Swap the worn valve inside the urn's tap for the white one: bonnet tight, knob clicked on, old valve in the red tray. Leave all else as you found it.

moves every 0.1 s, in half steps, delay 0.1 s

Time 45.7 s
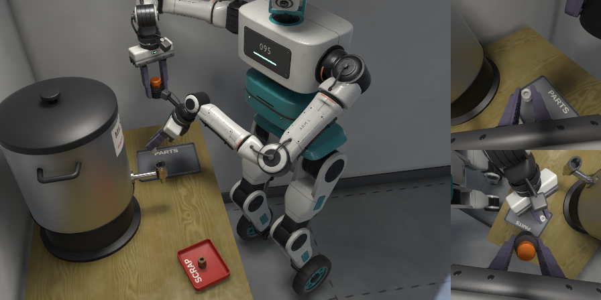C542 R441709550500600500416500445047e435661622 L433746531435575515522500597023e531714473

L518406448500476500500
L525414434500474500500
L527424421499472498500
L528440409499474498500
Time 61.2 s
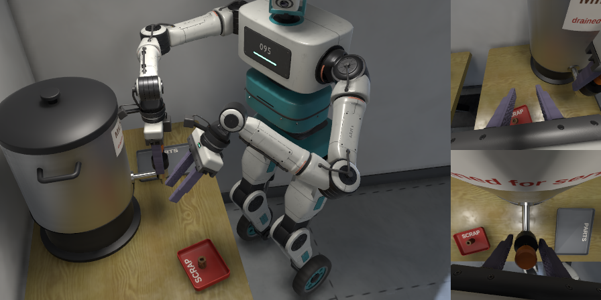C542 R449730487500600500483500598061e443668562 L461716445439577483473500596047e566699438

R500500500500394500500
R500502500500394500500e499496498
R500500500500394500500
R500498500501396502500
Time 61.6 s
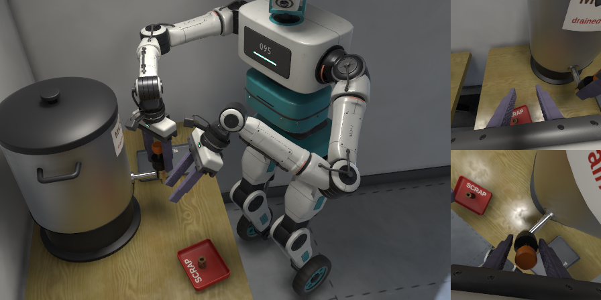C542 R449731487500600500417500556061e443667563 L461716445439577483473500596047e566699438

R500500500501396502500
R500500500500394500500
R500500500500394500500e498496501
R500500500500418500460
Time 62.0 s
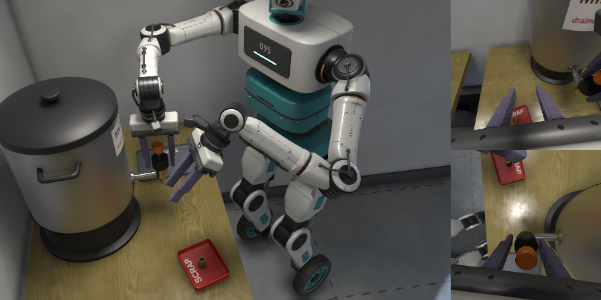C542 R449730487500600500402500481061e443668562 L461716445439577483473500596047e566698438

R500500500500460500460
R500502500500490500460
R500500500
R500500500500502500460
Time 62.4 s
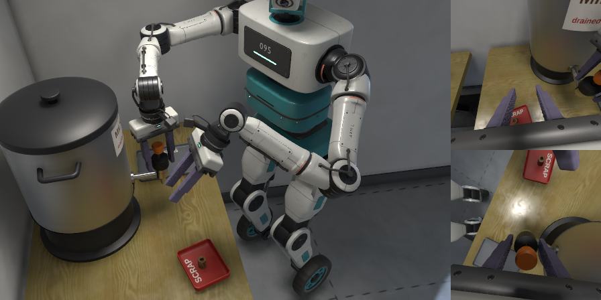C542 R449730487500600500416500446061e443667562 L461716445439577483473500596047e566698438

R500500500500502500490
R500500500500524500490
R500500500500566500490
R500500500500596500500e498498501
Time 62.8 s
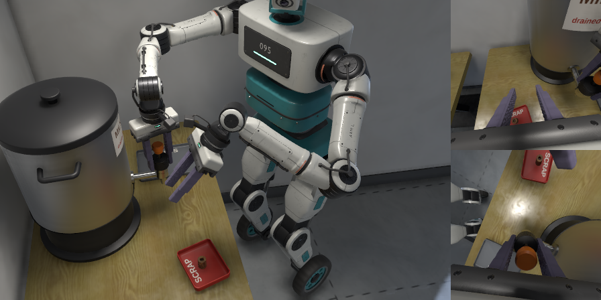C542 R449731487500600500412500452048e443667562 L461716445439577483473500596047e566698438

R500500500500604500500
R500500500500604500500
R500500500500606500500e499500498
R500500500500606500500
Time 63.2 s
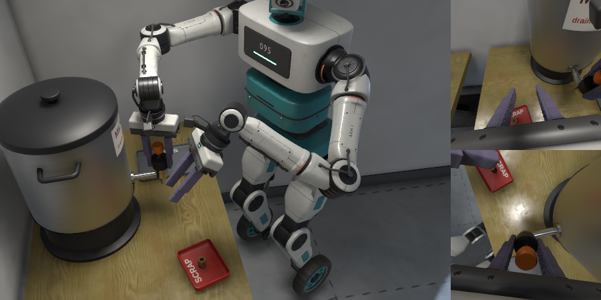C542 R449731487500600500403500525048e443668562 L461716445439577483473500596047e566699438

R500500500500606500500
R500500500500606500500e499498498
R500500500500606500500
R500500500500604500500
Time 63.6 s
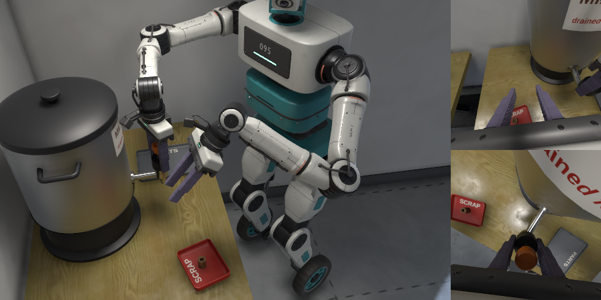C542 R449731487500600500442500581048e443668562 L461716445439577483473500596047e566699438

R500500500500604500500
R502500499500606500500e500498500
R502500499500606500500
R502500499500606500500
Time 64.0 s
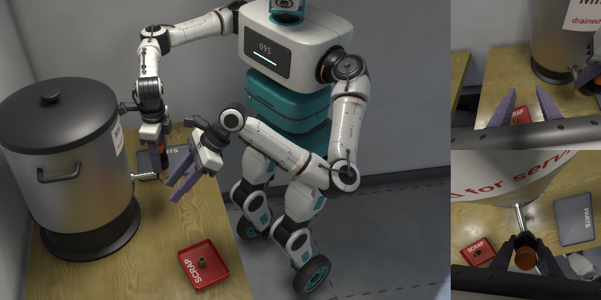C542 R449731487500600500527500596048e443668562 L461716445439577483473500596047e566699438

R500500500500606500500e499496498
R500500500500582500513
R500500500500540500500
hold
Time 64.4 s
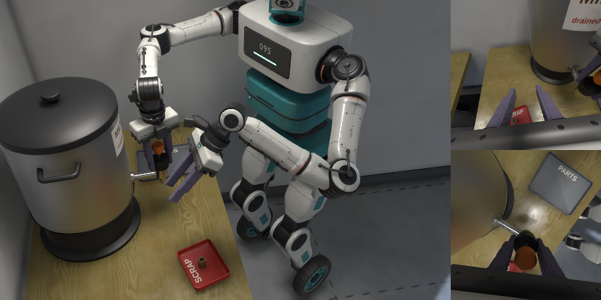C542 R449731488500600500584500554048e443668562 L461716445439577483473500596047e566699438

hold
hold
hold
R500500500500476500500
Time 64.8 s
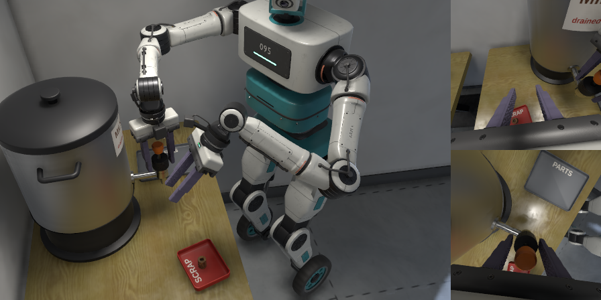C542 R449731487500600500586500550061e443668562 L461716445439577483473500596047e566699438

R500500500500434500500
R500500500500404500500
R500500500500396500500
R500500500500396500500e499494498
